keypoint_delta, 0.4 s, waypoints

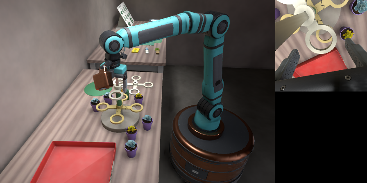R -114 493 765, 0 100 0, 95 0 -32, 91. Base. Camera 747, -1 56 83, 100 1 0

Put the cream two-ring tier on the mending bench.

R500537500501501499501501500 B500500500
